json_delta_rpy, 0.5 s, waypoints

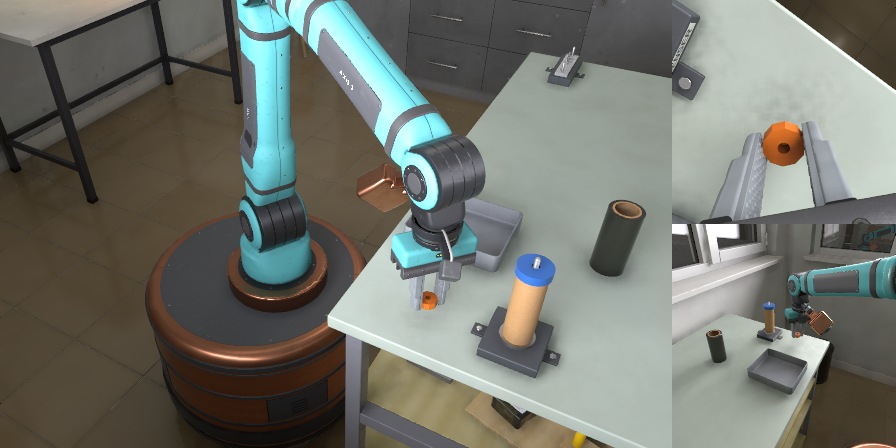R 526 -365 41, 0 0 -100, -77 -64 0, 27. Camera 643 -1002 686, -30 72 -62, 93 38 -1

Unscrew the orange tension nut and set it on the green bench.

{"arm": {"position": {"x": 0.0, "y": 0.5, "z": -25.9}, "rotation": {"roll": 0.0, "pitch": 0.0, "yaw": -0.1}, "grip": 0.16}}
